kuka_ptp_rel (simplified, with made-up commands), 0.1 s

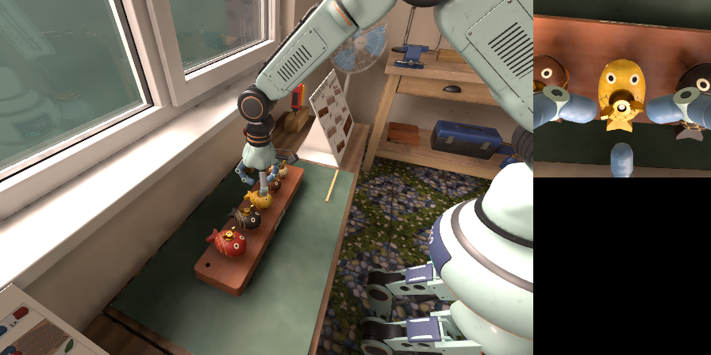R joints -4 36 92 -1 43 -59, 522 35 134, 0 0 -100, 45 90 0, 42, tips 0 -30 132, 25 14 132, -24 13 132. Torso joints 254. Base. Camera 297 513 592, 31 -72 -63, -92 -39 -1

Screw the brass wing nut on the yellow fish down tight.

PTP_REL {A1 0.05, A2 0.12, A3 -0.15, A4 0.22, A5 0.18, A6 -0.83}
GRIP(40.2)
SET_index({index_x -1.1, index_y -0.5, index_z -0.1})
SET_middle({middle_x 1.4, middle_y -1.0, middle_z -0.1})
